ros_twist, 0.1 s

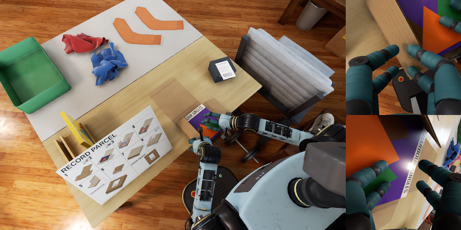R 413 -72 857, 62 49 -61, 48 38 79, 42, tips 18 -29 131, 19 29 131, -19 29 131, -19 -29 131. L 349 33 866, 41 -19 -89, -37 -93 2, 10, tips 19 13 131, 19 -14 131, -19 -15 131, -19 14 131. Base. Camera 210 275 1789, 33 -21 -92, -53 -85 1

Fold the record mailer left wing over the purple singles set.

right_twist: {linear: {x: 0.000, y: 0.000, z: 0.000}, angular: {x: 0.00, y: 0.00, z: 0.00}}
right_gripper: {position: 0.049}
right_thumb: {thumb_x: 0.000, thumb_y: 0.000, thumb_z: 0.000}
right_index: {index_x: 0.000, index_y: 0.000, index_z: 0.000}
right_middle: {middle_x: 0.000, middle_y: 0.000, middle_z: 0.000}
right_ring: {ring_x: 0.000, ring_y: 0.000, ring_z: 0.000}
left_twist: {linear: {x: 0.012, y: -0.030, z: -0.017}, angular: {x: -0.05, y: 0.51, z: 0.44}}
left_gripper: {position: 0.015}
left_thumb: {thumb_x: 0.000, thumb_y: 0.000, thumb_z: 0.000}
left_index: {index_x: 0.000, index_y: 0.000, index_z: 0.000}
left_middle: {middle_x: 0.000, middle_y: 0.000, middle_z: 0.000}
left_ring: {ring_x: 0.000, ring_y: 0.000, ring_z: 0.000}
cmd_vel: {linear: {x: 0.000, y: 0.000}, angular: {z: 0.00}}
